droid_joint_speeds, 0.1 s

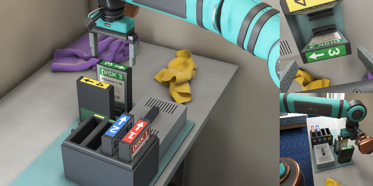R joints 41 11 84 0 85 71, 595 -466 184, 0 0 -100, 93 -38 0, 110. Camera 420 631 839, 7 -81 -58, -100 -9 0

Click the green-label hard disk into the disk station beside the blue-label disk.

[0.00, 0.00, 0.18, 0.00, -0.18, 0.00, 0.00]
